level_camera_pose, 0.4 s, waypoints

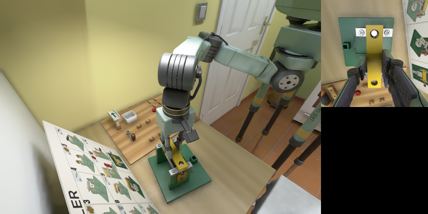R 33 381 285, 0 100 0, -91 0 -41, 27. Base. Camera 532, -1 62 78, 100 1 0
R508595321500600500409500459027 B500500500

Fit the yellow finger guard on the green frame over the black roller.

R508598321500600500409500459000
